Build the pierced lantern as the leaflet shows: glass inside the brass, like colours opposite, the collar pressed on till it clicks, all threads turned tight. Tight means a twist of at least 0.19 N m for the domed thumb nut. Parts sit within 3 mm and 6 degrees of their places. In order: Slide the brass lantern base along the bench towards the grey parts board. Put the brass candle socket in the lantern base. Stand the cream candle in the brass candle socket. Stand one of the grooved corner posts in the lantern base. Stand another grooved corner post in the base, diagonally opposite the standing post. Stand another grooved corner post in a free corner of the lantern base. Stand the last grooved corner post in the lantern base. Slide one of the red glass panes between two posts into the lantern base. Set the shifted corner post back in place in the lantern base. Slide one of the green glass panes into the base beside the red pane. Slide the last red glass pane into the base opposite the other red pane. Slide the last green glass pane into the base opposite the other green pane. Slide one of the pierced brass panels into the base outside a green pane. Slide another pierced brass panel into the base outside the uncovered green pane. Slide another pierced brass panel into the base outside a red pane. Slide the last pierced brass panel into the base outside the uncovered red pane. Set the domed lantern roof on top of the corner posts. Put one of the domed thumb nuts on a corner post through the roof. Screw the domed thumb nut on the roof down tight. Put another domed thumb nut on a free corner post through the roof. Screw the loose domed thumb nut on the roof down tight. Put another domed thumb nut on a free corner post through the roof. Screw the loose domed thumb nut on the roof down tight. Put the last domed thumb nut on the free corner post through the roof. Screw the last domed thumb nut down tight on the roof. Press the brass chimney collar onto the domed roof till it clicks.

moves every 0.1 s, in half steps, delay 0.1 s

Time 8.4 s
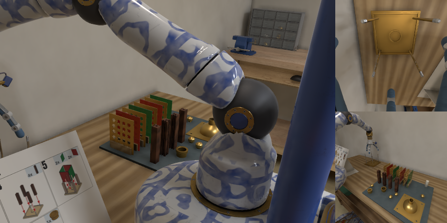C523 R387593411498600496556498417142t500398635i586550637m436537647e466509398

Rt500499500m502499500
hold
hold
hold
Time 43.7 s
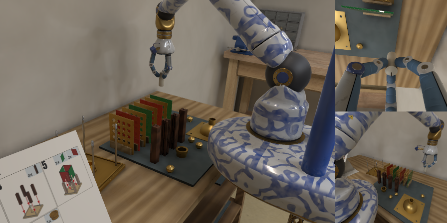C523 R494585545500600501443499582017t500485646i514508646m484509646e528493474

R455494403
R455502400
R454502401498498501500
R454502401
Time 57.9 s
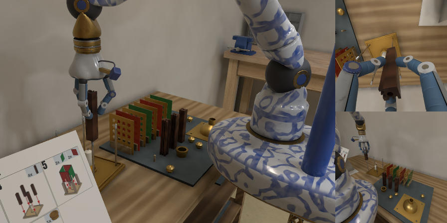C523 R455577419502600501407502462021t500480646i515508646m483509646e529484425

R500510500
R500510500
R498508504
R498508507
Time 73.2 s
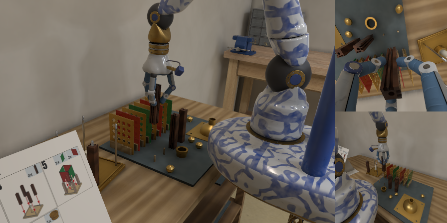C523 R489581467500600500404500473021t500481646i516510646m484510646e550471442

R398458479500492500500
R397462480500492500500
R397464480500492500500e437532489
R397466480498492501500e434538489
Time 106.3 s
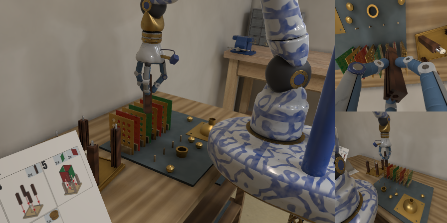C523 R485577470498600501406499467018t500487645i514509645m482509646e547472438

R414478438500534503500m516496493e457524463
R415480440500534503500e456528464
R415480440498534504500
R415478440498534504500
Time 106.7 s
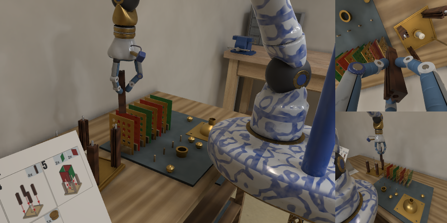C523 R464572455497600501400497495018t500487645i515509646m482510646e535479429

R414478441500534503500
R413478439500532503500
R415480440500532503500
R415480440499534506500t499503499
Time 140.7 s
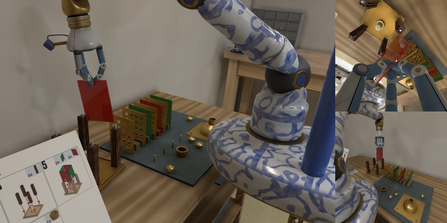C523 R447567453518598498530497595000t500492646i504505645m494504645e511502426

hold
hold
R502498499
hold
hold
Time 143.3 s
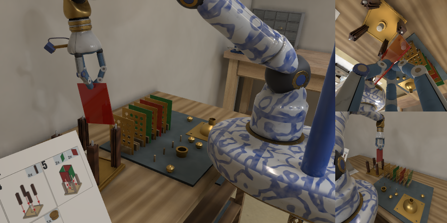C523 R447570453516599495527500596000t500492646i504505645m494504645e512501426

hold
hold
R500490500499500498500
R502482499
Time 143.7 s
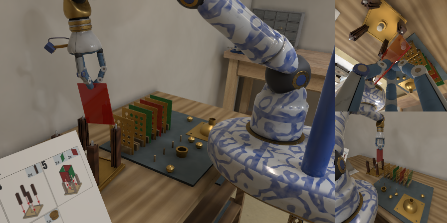C523 R447570453516599495527501596000t500492646i504505645m494504645e512501427

R502480499500500497500
R502482499500500497500
R500488500
hold
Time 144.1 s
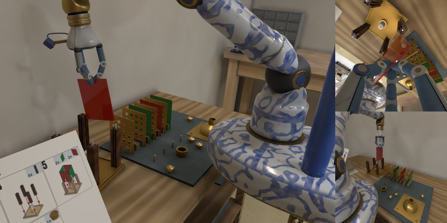C523 R447566453518598495527500596000t500492646i504505645m494504645e512501428

hold
hold
R502500499
R502506499
R500510500
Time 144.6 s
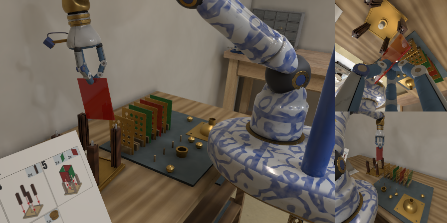C523 R447567453518598495527500596000t500492646i504505645m494504645e512501427

R500512500
R500510500
R500510500
R502510499
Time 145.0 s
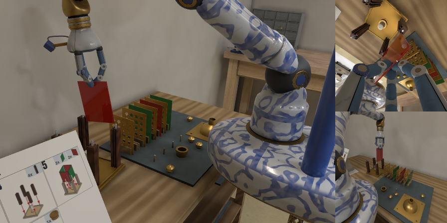C523 R447569453518598495527500596000t500492646i504505645m494504645e511502427

R504508499
R506502498
R506500498
hold
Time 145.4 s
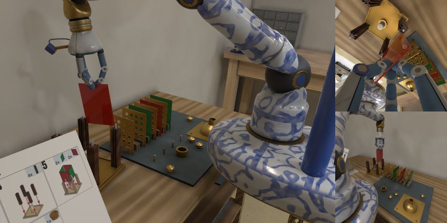C523 R448570453518598495527500596000t500492646i504505645m494504645e512501426

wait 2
R502496499
R502494499
R502490499
R502488499
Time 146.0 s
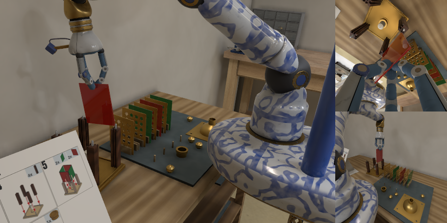C523 R448570453518598495527500596000t500492646i504505645m494504645e512500426

R502488499
R502490499
R500492500
hold
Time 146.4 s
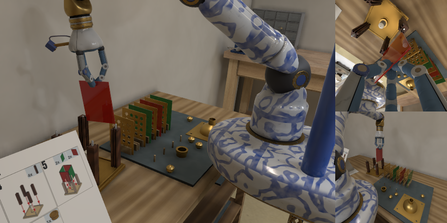C523 R448568453518598495527500596000t500492646i504505645m494504645e513500426

hold
hold
R500500500499500498500
R498502501
R497506500497498497500
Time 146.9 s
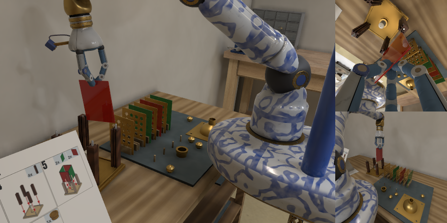C523 R448568453518598495527500596000t500492646i504505645m494504645e512500427

R496508501
R495506504499500496500
R497506503499500496500
R496506501499500496500
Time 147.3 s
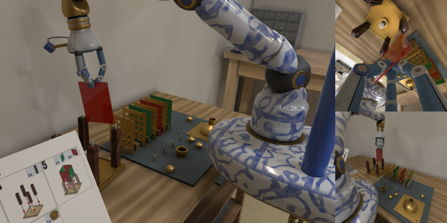C523 R447569453521598494526501596000t500492646i504505645m494504645e510503429

R497506500
R497504500500500497500
R497502497
R500498500500500500500
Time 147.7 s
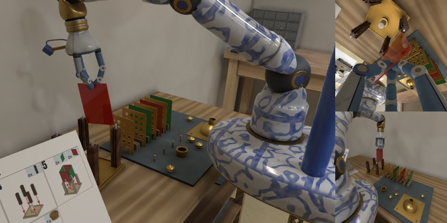C523 R447570453523597494527500596000t500492646i504505645m494504645e509505430

R501498502
hold
hold
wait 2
R500500500502500499500
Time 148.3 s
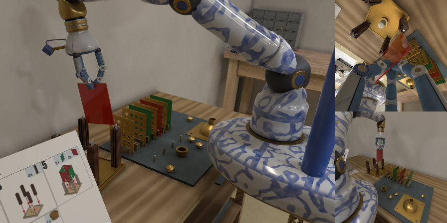C523 R447570453522597493527500596000t500492646i504505645m494504645e509505429

R500500500502502499500
R501500502502504499500
hold
R500500503502504499500
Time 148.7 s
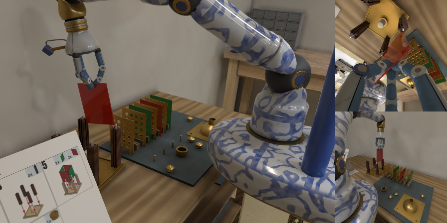C523 R447570453523597494528499596000t500492646i504505645m494504645e509505429

R500500503
R501500504500504500500
R503498503500504500500
R501498502502504499500
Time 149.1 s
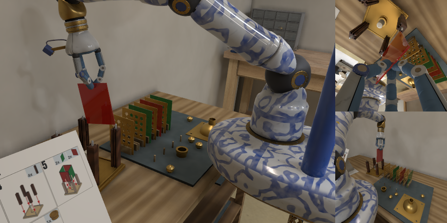C523 R447570454523597494531499595000t500492646i504505645m494504645e508505430

R501498502502504499500
hold
R500500503500502500500
R501502502
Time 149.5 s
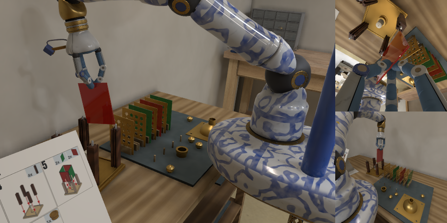C523 R447570454523597494533498594000t500492646i504505645m494504645e508505430

R500504500
R500504500
R500504500
R501504502
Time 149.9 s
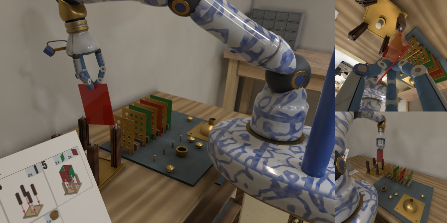C523 R447571454523597494534498594000t500492646i504505645m494504645e508506430

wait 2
R500500500
hold
Rt500529479i469480468m532481469
R501500502500496500500t500533474i465477460m536478461
R501500502500494500500t500533473i465477459m536478460
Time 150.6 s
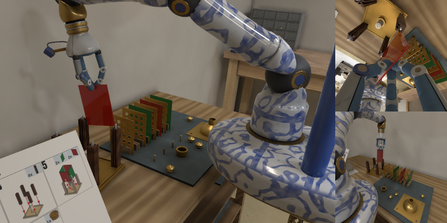C523 R447572455523597494533498594000t500492646i504505645m494504645e508506430

R501498502500492500500
R501498502502492499500
R501498502502492499500t500533474
R500500500500492500500
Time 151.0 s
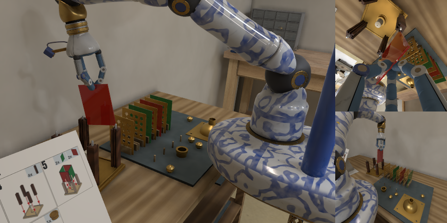C523 R447572455524597496528498596000t500493645i504505645m494504645e508506430

R501498502500492500500
R501498502500492500500
R501498502500492500500
R501498502500492500500
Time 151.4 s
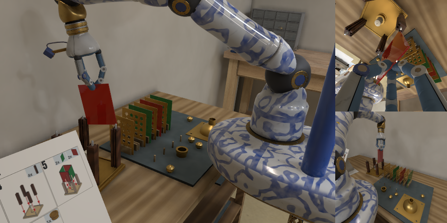C523 R447572455524597497522498598000t500493645i504505645m494504645e508505429

R500498503500492500500
R500500503500494500500
R501500502
hold
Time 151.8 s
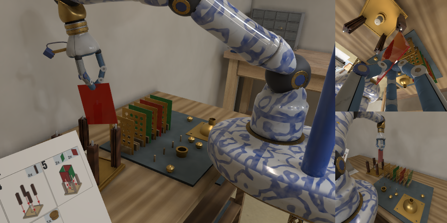C523 R447572456524597498517498598000t500493645i504505645m494504645e508505430

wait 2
R502500499
R504500499500500503500
R507500499501500504500
R509500498
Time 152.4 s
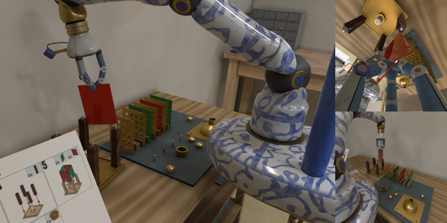C523 R448572456523597498517498599000t500493645i504505645m494504645e510504428

R507500497503500503500
R506500498501500504500
R507500499501500504500
R507500499
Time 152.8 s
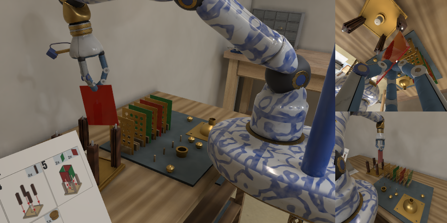C523 R449572455520598499517498598000t500493645i504505645m494504645e512501426

R506500498503500503500
R506500498501500504500
R507500499501500504500
R507500499
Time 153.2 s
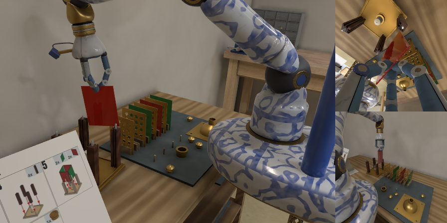C523 R451573455517598499517497598000t500493645i504505645m494504645e514498425

R506500498503500503500
R509502498
R507502499500500503500
R504504499
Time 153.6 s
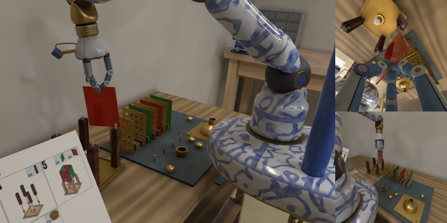C523 R452573455516599501518497598000t500493645i504505645m494504645e516497423

R503506497
R503508497
R504508499
R504506499
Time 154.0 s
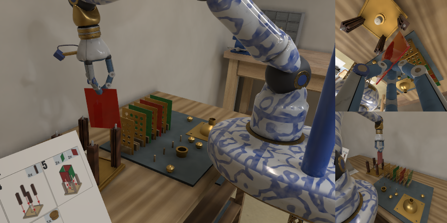C523 R453575454515599500518497598000t500493645i504505645m494504645e516496423

R504506499
R504506499
R503504500
hold
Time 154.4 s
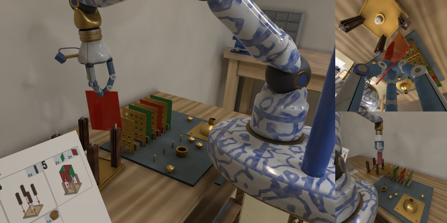C523 R454576454515599500517497598000t500493645i504505645m494504645e517496422

hold
R500480500
R500460500t500530477i468478465m533479465
R500436500t500528480i470480469m531481469
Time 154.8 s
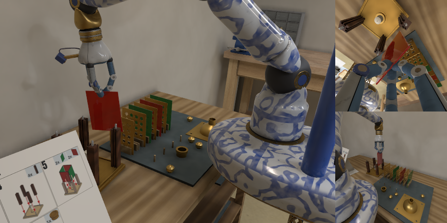C523 R453574454515599500517497598000t500493645i504505645m494504645e518495423

R500422497500496500500t500526482i472481472m530482472
R502430486500476497500t500525483i473481474m528482474
R503450469499454496500t500524484i474482476m527483476e514490489
R503478459501440494500
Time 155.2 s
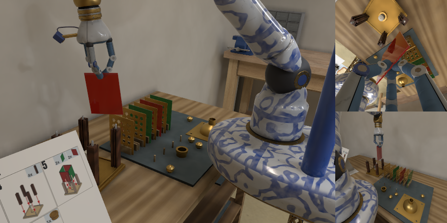C523 R454560452515599502506497600000t500492646i504505645m494504645e521492423

R505498455501434494500t500523485i475483477m526484477
R505506455499430496500m526484478
R506506454499430496500i476483478
R505506455501430494500
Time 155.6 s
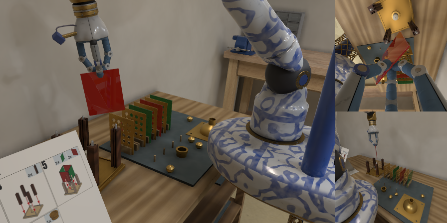C523 R455559443515598510457497590000t500492646i504505645m494504645e525489419

R505508455501432494500m525484479
R506508454501430494500t500523486
R508506455499432496500
R506506459499438496500i476484479m525485479
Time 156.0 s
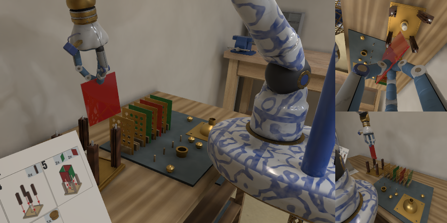C523 R456561433511598518418499557000t500492646i504505645m494504645e529486416

R504510466499448496500t500523485e514494486
R502520480500468497500
R501528492
R501520502500498500500
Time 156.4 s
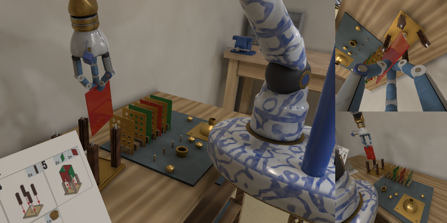C523 R457564427507597521404501529000t500492646i504505645m494504645e531486414

R501506502
hold
hold
hold
R500500500
